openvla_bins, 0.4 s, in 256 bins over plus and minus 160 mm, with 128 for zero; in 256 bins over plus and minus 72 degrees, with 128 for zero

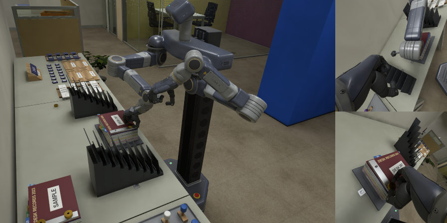R -188 81 1252, -7 87 49, -81 -34 48, 8, tips 15 31 106, 18 63 108, 6 45 63, -10 43 56, -22 42 51. L -29 -25 1009, -7 87 50, 99 12 -7, 23, tips 17 -20 106, 17 -73 108, 6 -43 74, -10 -40 66, -21 -39 60. Base. Camera 795, 6 -87 -49

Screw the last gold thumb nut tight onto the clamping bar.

128 129 128 128 128 128 0 128 128 128 128 128 128 128 128 128 128 128 128 128 128 128 128 129 128 128 128 128 61 128 128 128 128 128 128 128 128 128 128 128 128 128 128 128 128 128 128
